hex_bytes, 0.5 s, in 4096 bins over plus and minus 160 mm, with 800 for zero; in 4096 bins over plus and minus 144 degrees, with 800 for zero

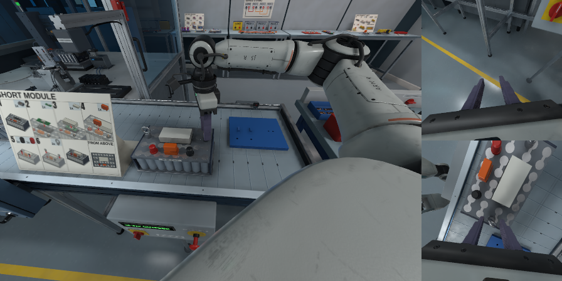R -18 347 391, 0 100 0, -22 0 98, 46. L -386 746 -160, -38 77 52, 81 0 59, 44. Base. Head -36 45. Camera 1331, 0 71 71, 100 0 0

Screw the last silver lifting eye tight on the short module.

8008008007FE801735F06800800800800800800A83800800800800800
